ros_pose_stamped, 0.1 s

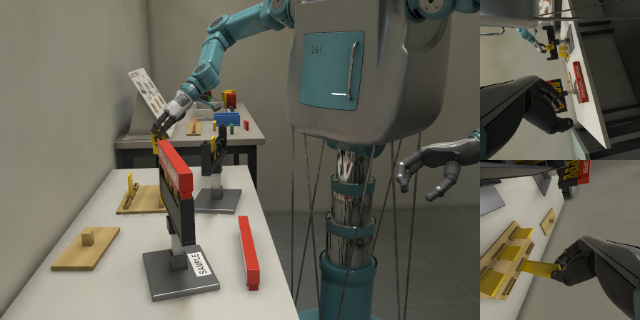R 415 -394 964, 40 -50 -77, 79 61 2, 1, tips 15 39 124, 21 55 125, 4 56 125. L 236 342 944, 82 4 -58, -17 97 -17, 33, tips 15 -23 124, 21 -71 125, 4 -71 125. Base. Camera 968 765 1216, -57 -78 -26, -80 59 -1
right_pose: {position: {x: 0.4149, y: -0.3944, z: 0.9636}, orientation: {x: 0.415, y: 0.843, z: -0.143, w: 0.310}}
right_gripper: {position: 0.0013}
right_thumb: {thumb_x: 0.0148, thumb_y: 0.0392, thumb_z: 0.1242}
right_index: {index_x: 0.0210, index_y: 0.0550, index_z: 0.1255}
right_middle: {middle_x: 0.0040, middle_y: 0.0561, middle_z: 0.1253}
left_pose: {position: {x: 0.2365, y: 0.3421, z: 0.9435}, orientation: {x: -0.115, y: 0.880, z: -0.038, w: 0.459}}
left_gripper: {position: 0.0334}
left_thumb: {thumb_x: 0.0153, thumb_y: -0.0228, thumb_z: 0.1243}
left_index: {index_x: 0.0207, index_y: -0.0710, index_z: 0.1252}
left_middle: {middle_x: 0.0038, middle_y: -0.0713, middle_z: 0.1254}
base: {forward: 0.0000, left: 0.0000, turn_left: 0.000}

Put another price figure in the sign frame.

right_pose: {position: {x: 0.3944, y: -0.3674, z: 0.9816}, orientation: {x: 0.264, y: 0.902, z: -0.082, w: 0.332}}
right_gripper: {position: 0.0000}
right_thumb: {thumb_x: 0.0160, thumb_y: 0.0519, thumb_z: 0.1197}
right_index: {index_x: 0.0200, index_y: 0.0466, index_z: 0.1226}
right_middle: {middle_x: 0.0042, middle_y: 0.0520, middle_z: 0.1236}
left_pose: {position: {x: 0.2364, y: 0.3421, z: 0.9436}, orientation: {x: -0.115, y: 0.880, z: -0.037, w: 0.458}}
left_gripper: {position: 0.0337}
left_thumb: {thumb_x: 0.0155, thumb_y: -0.0229, thumb_z: 0.1243}
left_index: {index_x: 0.0207, index_y: -0.0708, index_z: 0.1252}
left_middle: {middle_x: 0.0038, middle_y: -0.0715, middle_z: 0.1253}
base: {forward: 0.0001, left: 0.0001, turn_left: 0.000}
